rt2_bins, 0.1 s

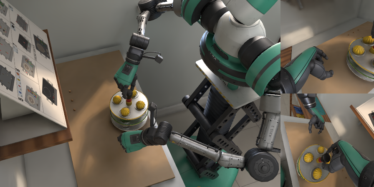R 394 -133 192, 0 -1 -100, 86 52 -1, 22, tips 14 21 124, 15 71 125, 7 44 63, -9 41 57, -22 40 51. L 469 29 112, -13 -40 -91, -95 31 0, 28, tips 15 -17 124, 15 -76 125, 6 -44 74, -10 -40 66, -21 -39 59. Base. Camera 718 609 1152, -29 -57 -77, -89 45 0

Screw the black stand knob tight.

0 128 128 128 128 129 170 194 128 128 128 128 128 128 128 127 129 128 128 128 128 128 128 128 128 128 128 128 128 183 128 128 128 128 128 128 128 128 128 128 128 128 128 128 128 128 128 128
